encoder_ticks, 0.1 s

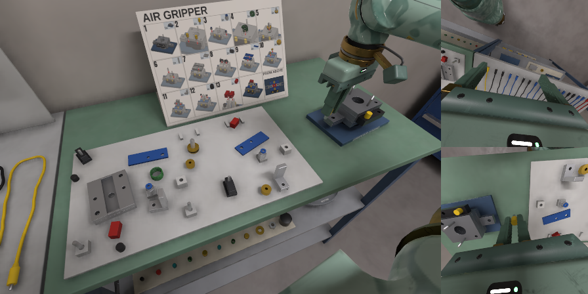R joints 118 89 -100 114 135 -119 64, 388 -452 992, 1 2 -100, -4 100 2, 13. L joints 38 147 -23 130 164 -87 32, 268 411 1124, 0 0 -100, 0 100 0, 110. Torso joints 278. Base. Head -29 49. Camera 159 -37 1310, 58 -32 -75, -48 -88 0
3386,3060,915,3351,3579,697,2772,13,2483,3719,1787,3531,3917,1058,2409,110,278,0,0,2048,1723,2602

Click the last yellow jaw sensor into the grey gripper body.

3384,3102,942,3276,3588,646,2694,0,2483,3720,1787,3531,3916,1058,2409,110,278,0,0,2048,1723,2602
